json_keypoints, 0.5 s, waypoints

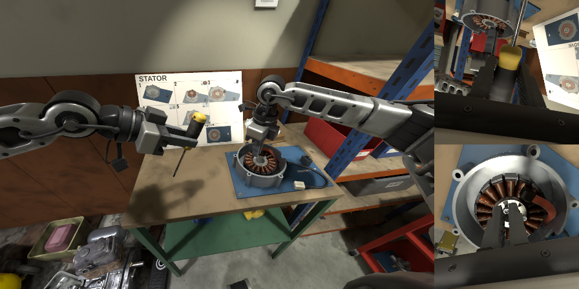R 439 -241 82, 0 -1 -100, 60 -80 0, 8. L 421 -24 194, 21 -81 -55, 97 25 0, 30. Base. Head -14 40. Camera 122 -21 419, 74 -19 -65, -25 -97 0
{"right": {"points": [439.8, -240.3, 201.8, 431.0, -229.8, 81.8, 447.5, -252.1, 81.9]}, "left": {"points": [395.7, 73.1, 259.9, 445.1, -17.8, 194.2, 396.5, -30.2, 194.0]}, "base": [0.0, 0.0, 0.000], "head": [-0.250, 0.701]}

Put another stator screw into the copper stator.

{"right": {"points": [439.5, -239.9, 185.9, 439.4, -229.8, 66.0, 440.1, -249.7, 65.9]}, "left": {"points": [395.6, 73.4, 260.2, 440.2, -18.8, 194.5, 401.2, -28.7, 194.3]}, "base": [0.0, -0.1, 0.000]}
